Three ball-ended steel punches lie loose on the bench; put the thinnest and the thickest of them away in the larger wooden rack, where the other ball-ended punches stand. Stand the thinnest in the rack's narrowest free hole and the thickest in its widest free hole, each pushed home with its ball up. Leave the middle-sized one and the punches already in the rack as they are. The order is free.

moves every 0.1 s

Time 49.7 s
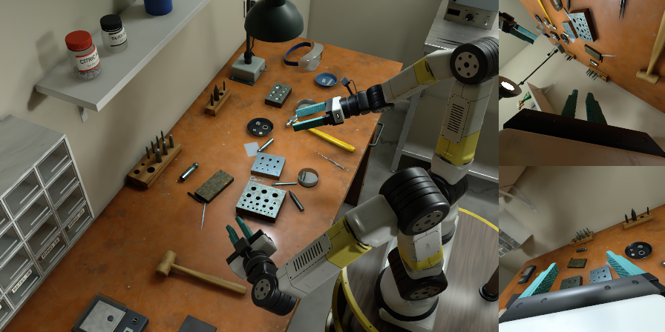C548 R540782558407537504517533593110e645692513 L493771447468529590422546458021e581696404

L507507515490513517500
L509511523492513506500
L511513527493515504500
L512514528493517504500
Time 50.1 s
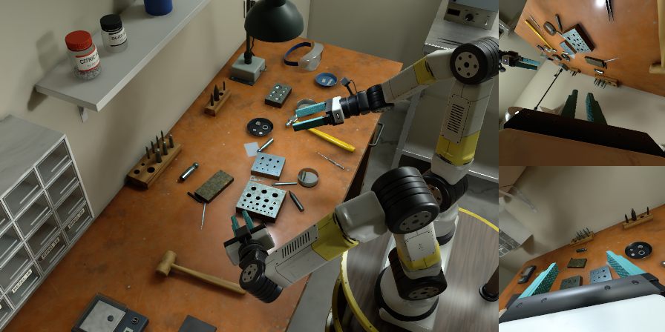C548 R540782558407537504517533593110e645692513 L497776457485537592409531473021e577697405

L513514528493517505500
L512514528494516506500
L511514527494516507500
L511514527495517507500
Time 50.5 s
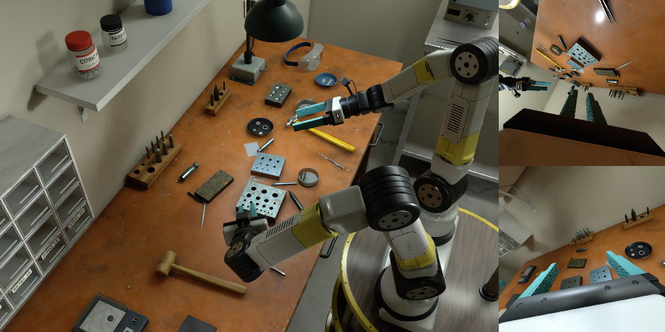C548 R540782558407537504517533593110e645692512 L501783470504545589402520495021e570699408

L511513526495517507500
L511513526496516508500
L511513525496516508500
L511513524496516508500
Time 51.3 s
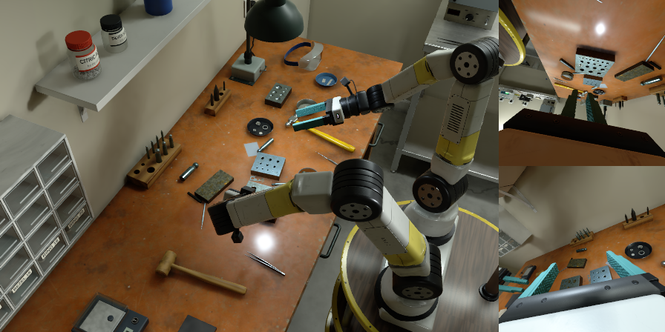C548 R540782558407537504517533593110e645692512 L510795492533559573410497543021e558705418

L510513524497516509500
L510513524497516509500
L509513523496516509500
L508513523496516508500
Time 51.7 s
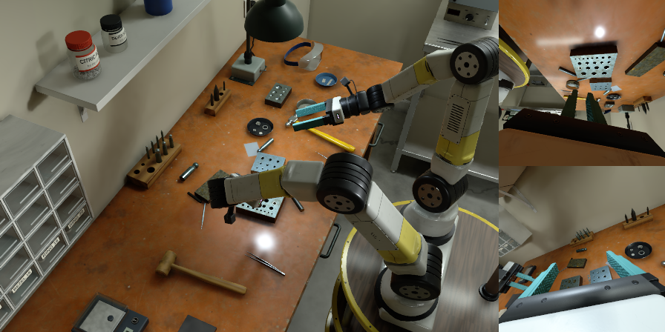C548 R540782558407537504517533593110e645692512 L514801503542568560424489564021e553708425

L509513524496516508500
L509513523496516509500
L509513523496517509500
L508514524496517508500
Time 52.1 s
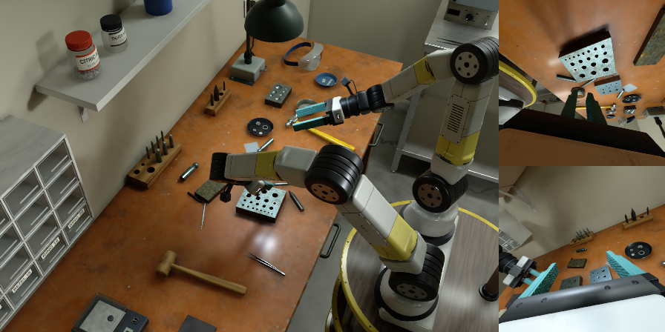C548 R540782558407537504517533593110e645692512 L517807514546577544445485582021e549712435

L508514524495516507500
L508513523495516507500
L508513524494516507500
L508514524493516507500
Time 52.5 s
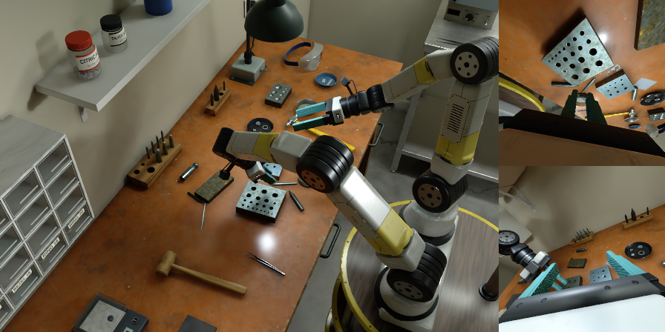C548 R540782558407537504517533593110e645692512 L520813523547584528466488593021e546718449

L508514524493516506500e499518540
L509516524493515505500
L510519524492514505500
L511522517494511504500
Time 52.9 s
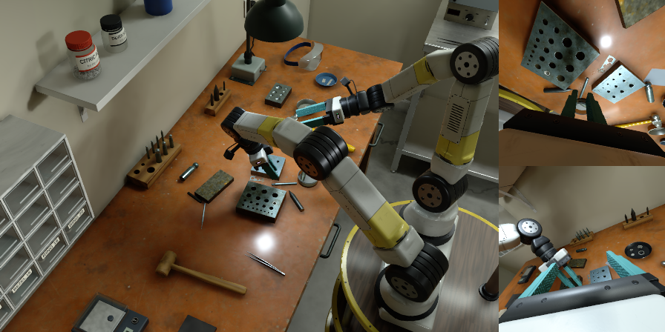C548 R540782558407537504517533593110e645692512 L525822536543590505492498600021e546727466

L512524508497506502500
L509517502
L505507500
hold
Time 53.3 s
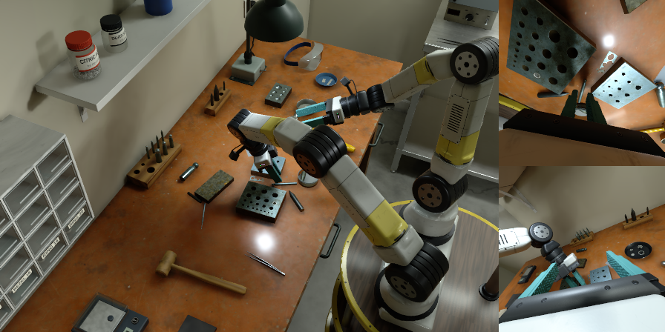C548 R540782558407537504517533593110e645692512 L528828537543590502495500600021e546730471

hold
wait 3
L500499497
hold
hold
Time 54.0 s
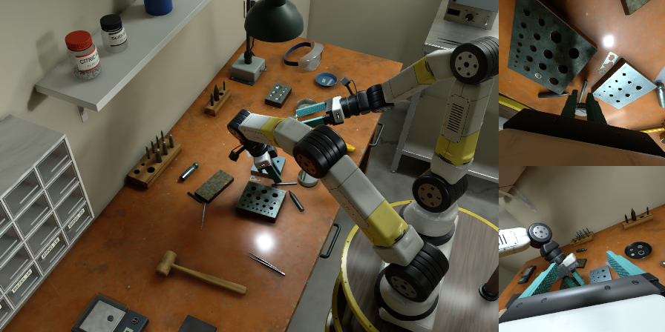C548 R540782558407537504517533593110e645692512 L527828536543590502495500600021e546729470

L501499499
hold
hold
L501499499
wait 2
L503506498500499500500
L505513498
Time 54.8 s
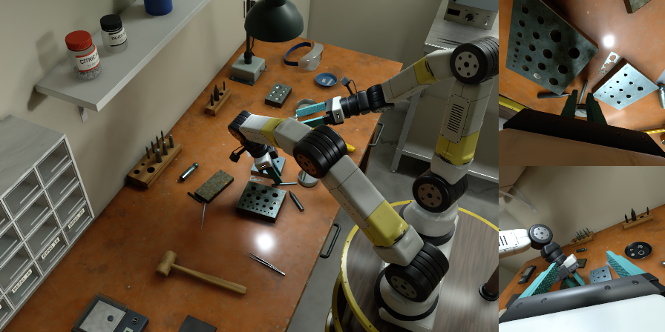C548 R540782558407537504517533593110e645692512 L528830536543590502494500600021e546729470

L506514498
L506512499
L507511499
L507511499
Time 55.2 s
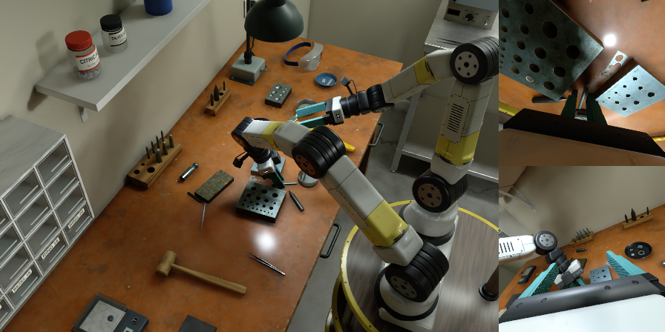C548 R540782558407537504517533593110e645692512 L531836536543590502494500600021e546731471

L504506499
hold
L501501499
hold
L501501499500500500479
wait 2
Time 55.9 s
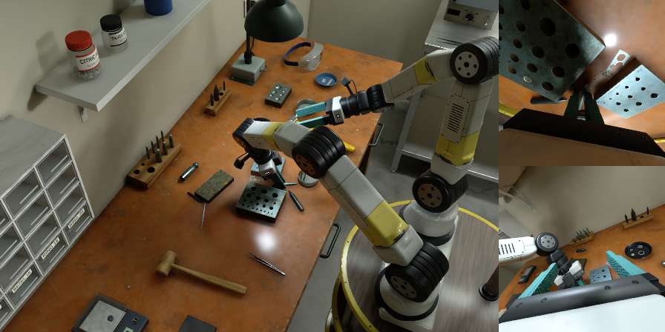C548 R540782558407537504517533593110e645692512 L531836536543590502494500600014e546731471

hold
hold
hold
hold
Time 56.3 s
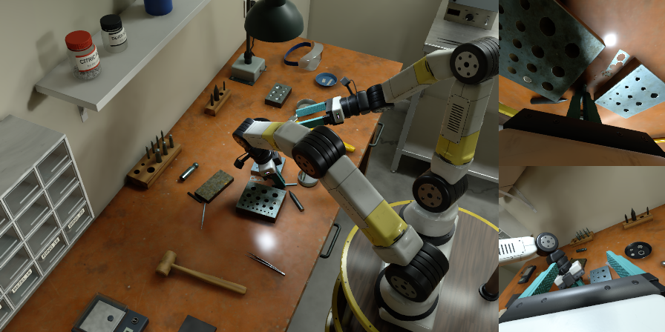C548 R540782558407537504517533593110e645692512 L531836536543590502494500600008e546731471

hold
L501489499
L498476499501500501500
L489467501504501505500
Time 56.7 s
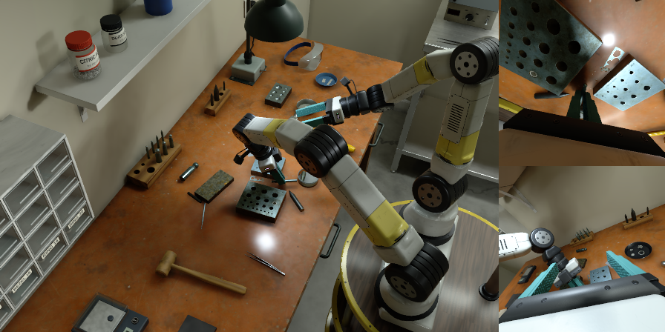C548 R540782558407537504517533593110e645692512 L531831536542591503494499600008e547729470

L479467502506503508500
L471475503508504511500e507488492
L466485504509504514500
L465490505509504515500
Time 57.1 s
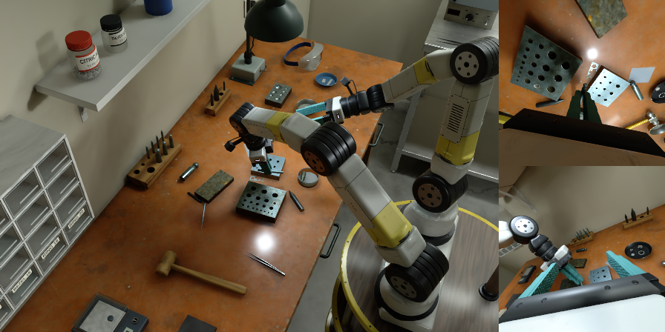C548 R540782558407537504517533593110e645692512 L517820539525596513502486599008e550722465

L464490504509505515500
L465491504509505516500
L465491505508505516500
L465492504507505516500
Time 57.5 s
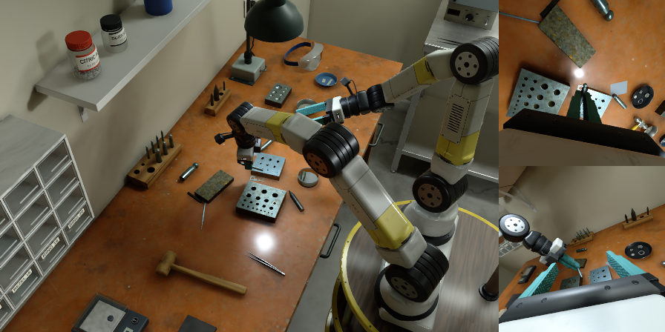C548 R540782558407537504517533593110e645692512 L501817542504597524514476596008e551719461

L465492504507504516500
L465492504507504517500
L465492504506504517500
L465493505506504517500
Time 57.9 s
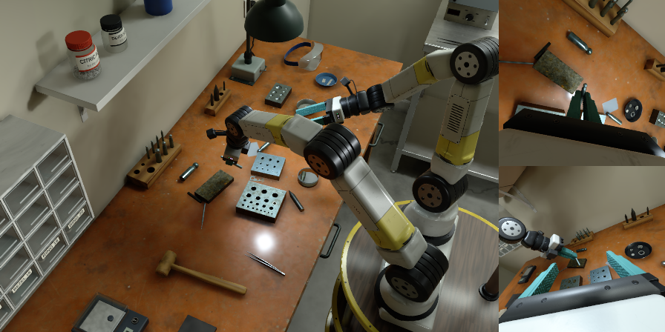C548 R540782558407537504517533593110e645692512 L485814544482592534527472592008e551718459

L465494505505505517500
L465494504505504517500
L465493504504503517500
L465494503504503517500
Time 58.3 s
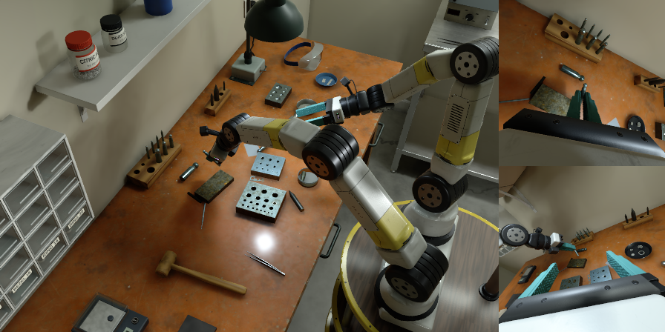C548 R540782558407537504517533593110e645692512 L469811547462583542540474588008e550718459

L466495504504504518500
L466496503503503518500
L466495503502502518500
L466496504502502518500
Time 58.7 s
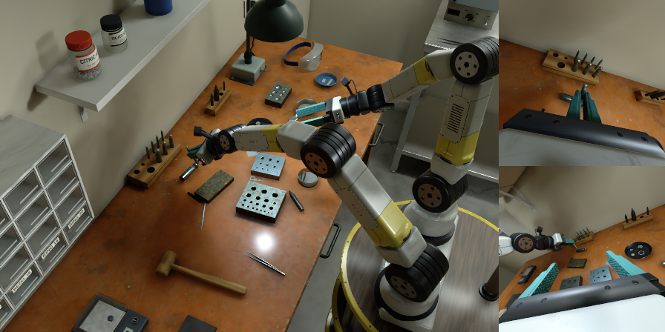C548 R540782558407537504517533593110e645692512 L453810549444568547550483585008e550721463

L466497504502502518500
L466497503502501518500
L467497503501501518500
L471497502501500516500
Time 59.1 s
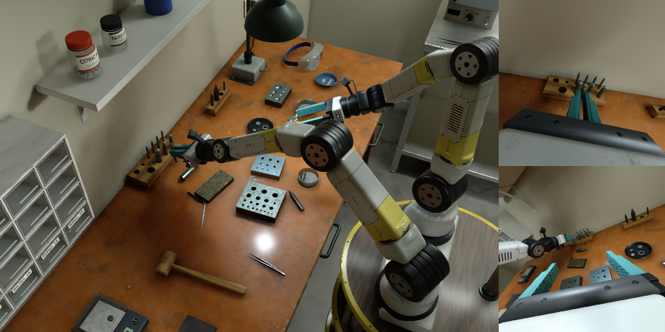C548 R540782558407537504517533593110e645692512 L438809551430550550555495583008e551728475

L477498502501500513500
L488498501500500508500
hold
hold
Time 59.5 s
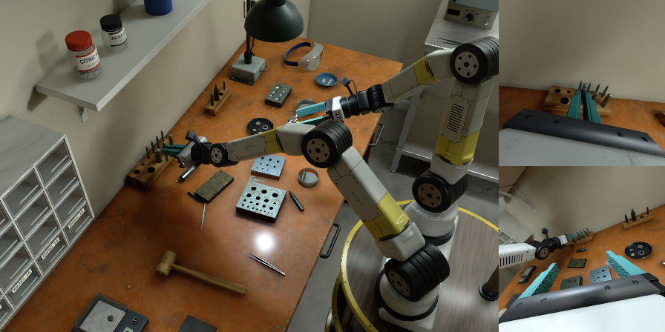C548 R540782558407537504517533593110e645692512 L434809551425543550556500583008e553734482

hold
hold
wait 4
L489500500500500499500
L477501502499500498500
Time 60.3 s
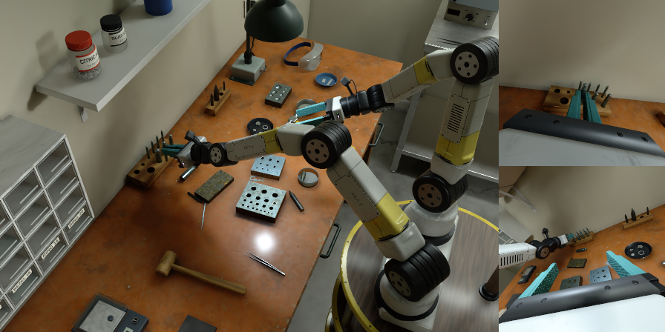C548 R540782558407537504517533593110e645692512 L432809552425544550556500583008e551735481

L467502503498500497500
L464502504497500496500
L465504503497500495500
L469506501498500495500
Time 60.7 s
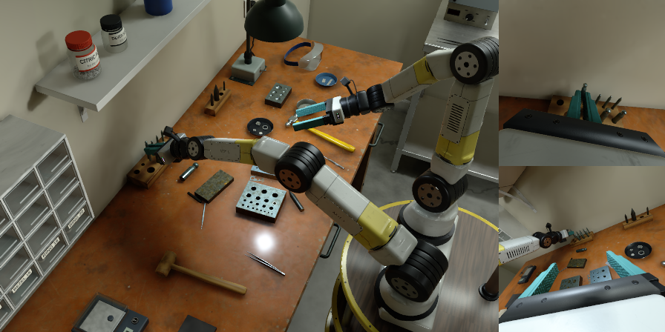C548 R540782558407537504517533593110e645692512 L417811555428551547555501583008e533749472

L480509498498500497500
L493512498499500498500
L500509500
L500505501
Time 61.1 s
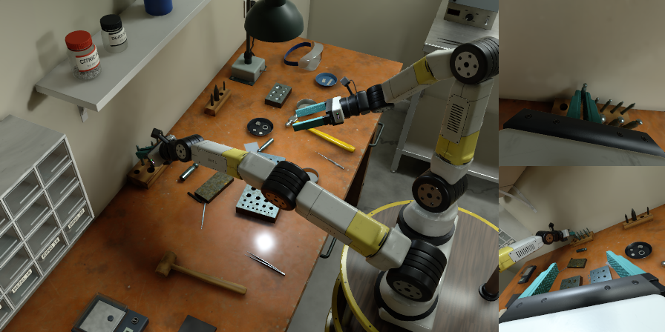C548 R540782558407537504517533593110e645692512 L411816554430555546555500583008e527761470

L499501501
L500502500
L500501500
L500500500501500502500
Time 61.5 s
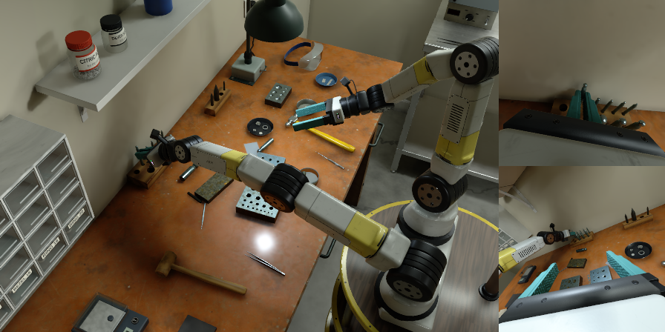C548 R540782558407537504517533593110e645692512 L410817555430555546555500583008e527763470

L503502499503500505500
L505503497505500508500
L504501496
L502499497
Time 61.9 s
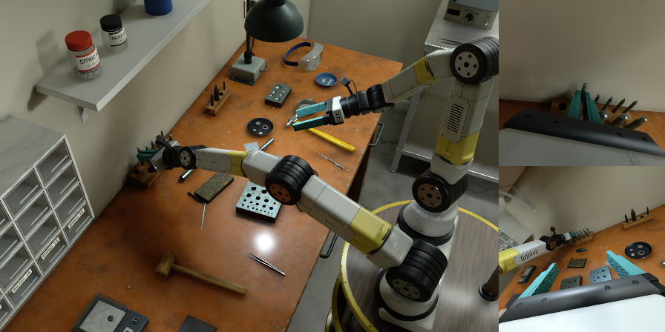C548 R540782558407537504517533593110e645692512 L411818555426547549555500583008e530758473

L502499498500500500500
hold
hold
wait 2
L502500499
